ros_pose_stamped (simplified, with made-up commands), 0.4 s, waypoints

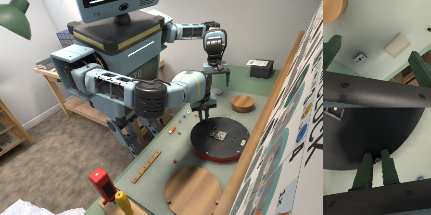R 384 48 56, 0 -1 -100, -76 -65 1, 15. L 358 248 129, 1 -1 -100, -88 -47 0, 110. Base. Camera 722 -583 651, -56 60 -57, 80 58 -18
right_pose: {position: {x: 0.3844, y: 0.0478, z: 0.0557}, orientation: {x: 0.908, y: -0.420, z: 0.000, w: 0.005}}
right_gripper: {position: 0.0150}
left_pose: {position: {x: 0.3578, y: 0.2479, z: 0.1285}, orientation: {x: 0.857, y: -0.515, z: 0.005, w: 0.001}}
left_gripper: {position: 0.1095}
base: {forward: 0.0000, left: 0.0000, turn_left: 0.000}

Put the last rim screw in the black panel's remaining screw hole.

right_pose: {position: {x: 0.3804, y: 0.0349, z: 0.0734}, orientation: {x: 0.908, y: -0.420, z: 0.000, w: 0.004}}
left_pose: {position: {x: 0.3578, y: 0.2479, z: 0.1285}, orientation: {x: 0.857, y: -0.516, z: 0.005, w: 0.001}}
